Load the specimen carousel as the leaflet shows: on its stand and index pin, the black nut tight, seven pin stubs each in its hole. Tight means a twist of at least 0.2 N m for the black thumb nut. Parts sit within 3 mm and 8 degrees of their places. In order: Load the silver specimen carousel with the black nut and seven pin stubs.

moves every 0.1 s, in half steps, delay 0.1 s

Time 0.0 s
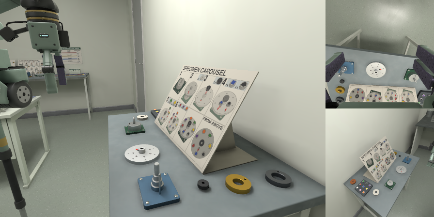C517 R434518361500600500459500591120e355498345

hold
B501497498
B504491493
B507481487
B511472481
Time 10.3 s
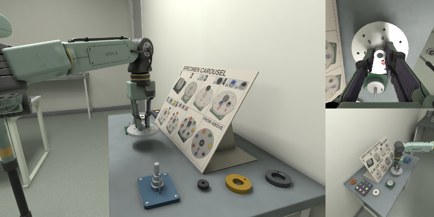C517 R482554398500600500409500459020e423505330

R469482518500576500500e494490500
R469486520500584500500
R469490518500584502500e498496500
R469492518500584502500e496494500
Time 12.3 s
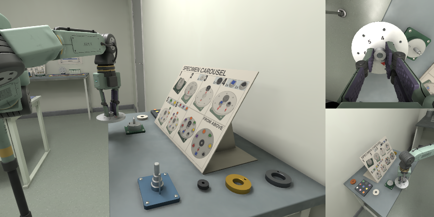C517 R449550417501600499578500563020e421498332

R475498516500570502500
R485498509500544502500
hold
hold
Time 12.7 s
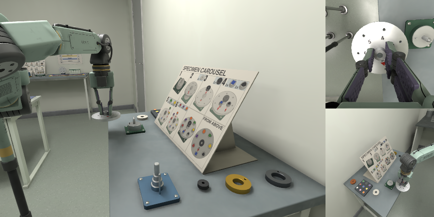C517 R444550421500600500598500520020e421495334

R500498498500500500500
R500498500500496500500
R505498508500472500500
R509498515500446500500
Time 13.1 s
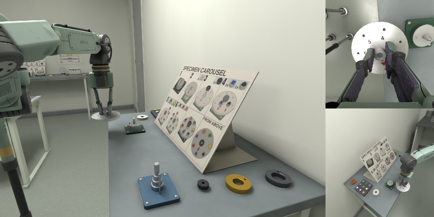C517 R444550421500600500598500520020e421495333

R511498521500430500500
R511498521500426500500
R513498521500424498500
R513500521500426500500e538530524
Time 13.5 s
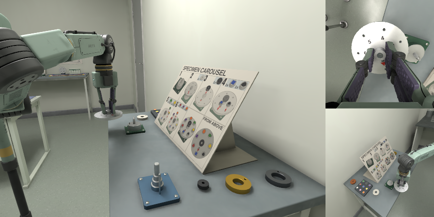C517 R446550424500600500580500560020e429502337

R512500523500424500500e536528524
R511498521500426500500e532524524
R511498521500426498500e519502521
R513498521500424500500e517498521
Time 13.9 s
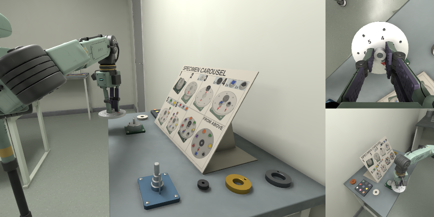C517 R449550429500600500539500592020e436508341

R511498521500426500500e519506521
R511498521500424500500e515498519
R511500521500426498500e513496519
R513498521500424500500e517504521
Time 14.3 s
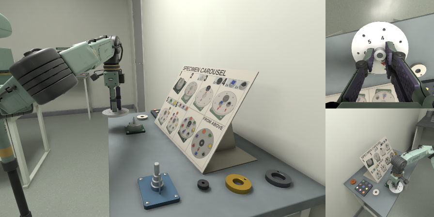C517 R451550433500600500487500599020e440508346

R513498521500424500500e513498519
R513498521500424500500e513498519
R511498521500426500500e515502521
R511498521500424500500e511496519
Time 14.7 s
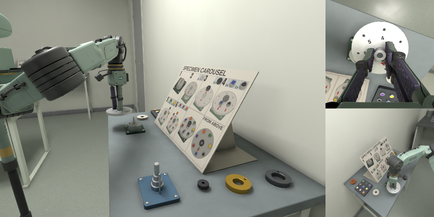C517 R454550437500600500438500579020e443508350

R513498521500424500500e511496519
R511498521500424500500e517510521
R511498521500424500500e513502521
R511500521502426500500e507494520
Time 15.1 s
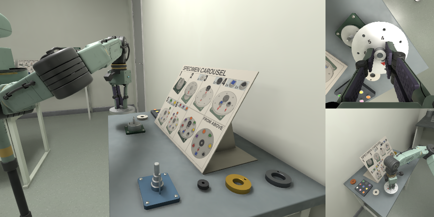C517 R457550442500600500407500536020e446509354

R511498521502424498500e511502521
R513498521500424498500e511498521
R514498523500424500500e507488522
R511498521500426500500e509498521
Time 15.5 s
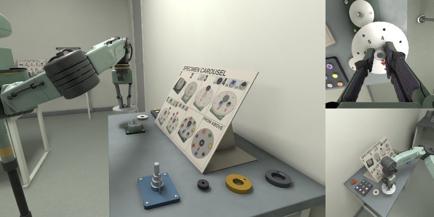C517 R459550446500600500401500483020e448509358

R511498521500426500500e516514523
R513498521500424500500e509498521
R513498521500424500500e505490518
R511498521500426498500e509502519
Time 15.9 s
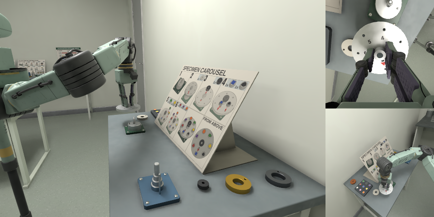C517 R462550451500600500424500435020e450508363

R511498521500426500500e514512523
R511500521500424500500e507498520
R511498519500426500500e505494520
R509498519502432500500e507502520
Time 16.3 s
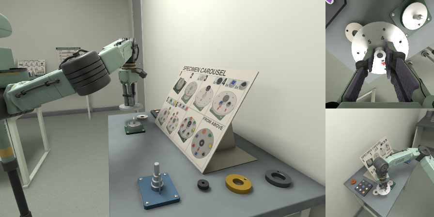C517 R464550455500600500467500406020e452509368

R507498514502458500500
hold
hold
R500498498500500500500
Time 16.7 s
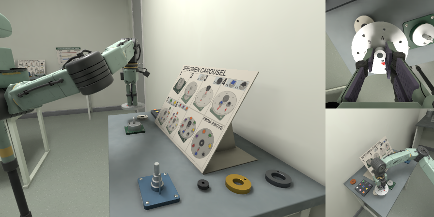C517 R466550458500600500498500400020e453509370

hold
hold
R503498482
R507498459
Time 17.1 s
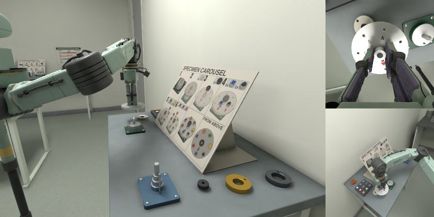C517 R466550457500600500498500400020e453509370

R513498427e469490434
R518498405e452476415
R519500398498498500500e450488415
R518504407e459508429
